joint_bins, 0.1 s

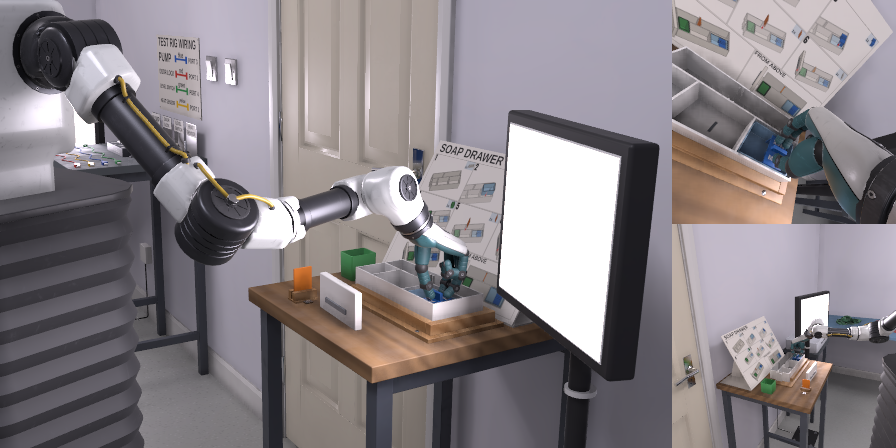R joints 3 47 89 32 -57 25, 463 -535 66, 3 0 -100, 93 -36 3, 14, tips 15 32 124, 23 61 126, 7 62 125, -10 41 65, -22 40 58. Torso joints 442. Base. Camera -758 -1321 543, 75 62 -24, 64 -77 0

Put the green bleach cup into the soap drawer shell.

127 131 131 130 126 130 76 128 119 128 128 137 128 127 137 128 128 128 128 128 128 128 128 128 128 128
